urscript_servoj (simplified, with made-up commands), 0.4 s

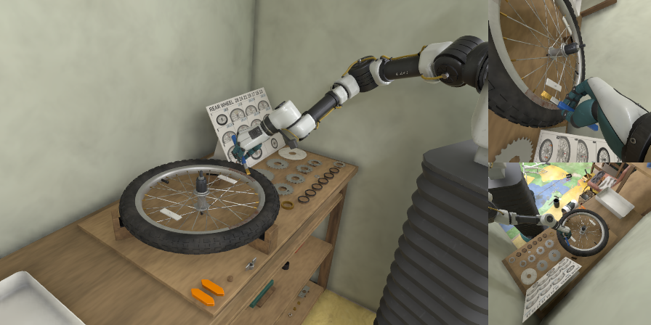R joints -31 73 95 14 -34 33, 379 -625 946, 1 -54 -84, 100 4 -2, 8, tips 17 35 124, 23 58 125, 7 58 125, -10 43 56, -22 42 51. Torso joints 444. Base. Camera 918 328 1477, -44 -77 -45, -88 48 4
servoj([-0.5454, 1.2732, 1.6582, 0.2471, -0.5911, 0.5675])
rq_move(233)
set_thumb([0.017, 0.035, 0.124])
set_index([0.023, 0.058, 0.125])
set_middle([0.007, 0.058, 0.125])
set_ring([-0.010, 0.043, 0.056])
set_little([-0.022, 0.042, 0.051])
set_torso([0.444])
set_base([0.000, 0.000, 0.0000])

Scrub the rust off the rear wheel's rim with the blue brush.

servoj([-0.3127, 1.1346, 1.6809, 0.6133, -0.6481, -0.1352])
rq_move(255)
set_thumb([0.020, 0.062, 0.112])
set_index([0.021, 0.043, 0.119])
set_middle([0.006, 0.048, 0.120])
set_little([-0.021, 0.041, 0.051])
set_base([0.000, 0.000, -0.0001])
